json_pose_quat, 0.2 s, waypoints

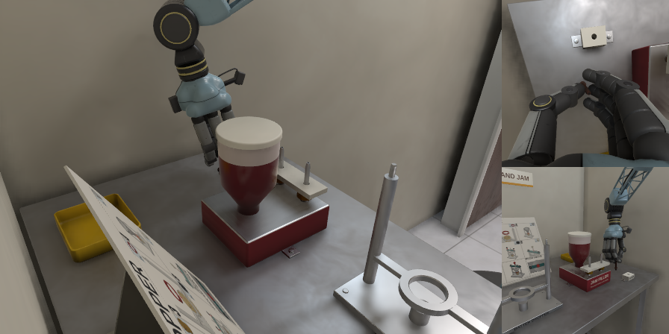R 834 -200 866, -25 1 -97, -24 97 8, 4, tips 0 -13 175, 30 4 176, 0 15 179, -30 7 177. Camera 911 572 1268, -16 -85 -50, -98 18 1
{"arm": {"position": [0.834, -0.200, 0.866], "rotation": [0.125, 0.125, -0.984, -0.022], "gripper": 0.004, "thumb": [0.000, -0.013, 0.175], "index": [0.030, 0.004, 0.176], "middle": [0.000, 0.015, 0.179], "ring": [-0.030, 0.007, 0.177]}}

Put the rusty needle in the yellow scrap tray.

{"arm": {"position": [0.835, -0.199, 0.870], "rotation": [0.123, 0.125, -0.984, -0.023], "gripper": 0.000, "thumb": [0.000, -0.006, 0.173], "index": [0.030, 0.003, 0.176], "middle": [0.000, 0.006, 0.176], "ring": [-0.030, 0.006, 0.176]}}
